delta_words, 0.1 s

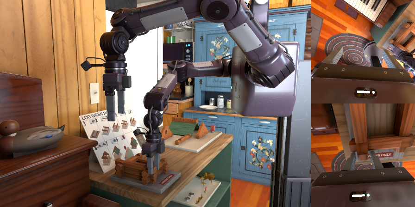R -11 419 986, 0 100 0, 50 0 86, 40. L -119 138 748, 0 100 0, 9 0 100, 110. Base. Camera 499, 0 14 99, 100 1 0

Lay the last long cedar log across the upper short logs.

R up 5 tipaway 0 L right 0 tipaway 0 B500500500
